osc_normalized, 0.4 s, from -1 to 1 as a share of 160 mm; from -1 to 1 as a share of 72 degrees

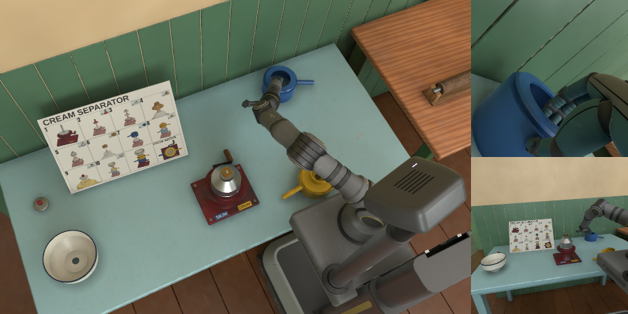R 631 4 787, 29 -33 -90, 60 -67 44, 23, tips 12 22 104, 17 57 105, 3 58 105. Base. Camera -139 610 2266, 36 -22 -91, -42 -90 5

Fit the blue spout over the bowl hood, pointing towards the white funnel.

[-0.005, 0.000, 0.104, 0.000, 0.000, 0.000, 0.81, 0.000, 0.000, 0.000, 0.002, -0.014, -0.007, 0.000, -0.009, -0.006, 0.000, 0.000, 0.000]
